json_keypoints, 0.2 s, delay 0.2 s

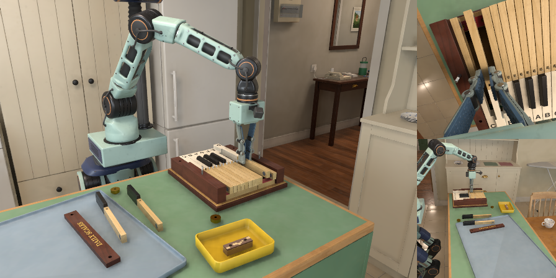R 512 243 82, -1 0 -100, -1 -100 0, 12. Base. Camera 1254 -379 472, -79 52 -32, 55 84 0
{"arm": {"points": [513.3, 242.8, 202.3, 512.5, 258.8, 82.3, 512.2, 226.8, 82.3]}, "base": [0.0, 0.0, 0.000]}

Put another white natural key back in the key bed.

{"arm": {"points": [513.3, 242.8, 188.5, 512.6, 252.9, 68.5, 512.4, 232.9, 68.5]}, "base": [-0.1, 0.2, 0.000]}
